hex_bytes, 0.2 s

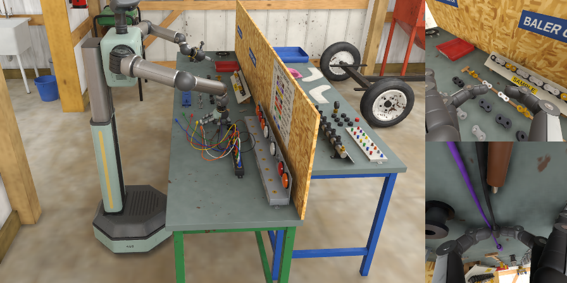R 48 1053 2076, -5 89 46, -99 -9 6, 13, tips 0 -17 128, 23 104 128, 0 13 131, -23 103 129. L -13 830 2643, 70 47 54, 61 -1 -79, 25, tips 0 23 129, 23 -102 129, 0 -20 131, -23 -103 129. Base. Camera 1057, 0 49 87, 100 0 0

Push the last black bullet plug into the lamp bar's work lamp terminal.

7FB8017F8800800800EF08008237F780080080080081A803800800800800800800800800800CC6800800800800800800800800800800800800800800800
